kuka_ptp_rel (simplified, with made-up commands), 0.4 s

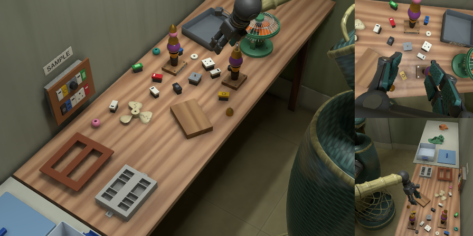R joints 146 58 40 127 86 68 77, 660 -314 250, 43 -11 -90, -24 -97 0, 58. Torso joints 531. Camera -86 901 1396, 42 -53 -73, -80 -60 -3

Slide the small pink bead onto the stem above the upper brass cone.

PTP_REL {A1 -7.50, A2 -10.73, A3 4.45, A4 -5.64, A5 1.19, A6 -6.56, A7 -0.55}
